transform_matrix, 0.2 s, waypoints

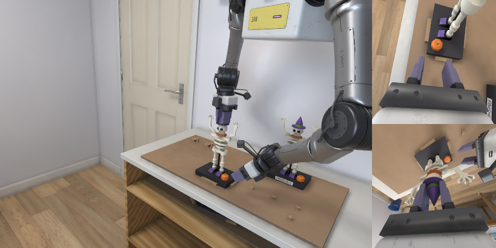R 159 -94 1075, 0 0 -100, -20 98 0, 26. L 129 30 887, 35 -62 -71, -87 -50 1, 41. Base. Camera 623 754 1366, -32 -89 -32, -94 32 5
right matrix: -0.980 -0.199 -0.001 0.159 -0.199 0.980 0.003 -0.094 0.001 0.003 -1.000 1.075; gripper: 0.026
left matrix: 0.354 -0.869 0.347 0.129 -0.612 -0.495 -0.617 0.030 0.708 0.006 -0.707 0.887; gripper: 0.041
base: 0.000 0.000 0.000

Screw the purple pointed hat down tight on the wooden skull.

right matrix: -0.966 0.259 0.000 0.158 0.259 0.966 0.003 -0.094 0.001 0.003 -1.000 1.075; gripper: 0.020
left matrix: 0.354 -0.869 0.347 0.129 -0.611 -0.495 -0.617 0.030 0.708 0.006 -0.706 0.887
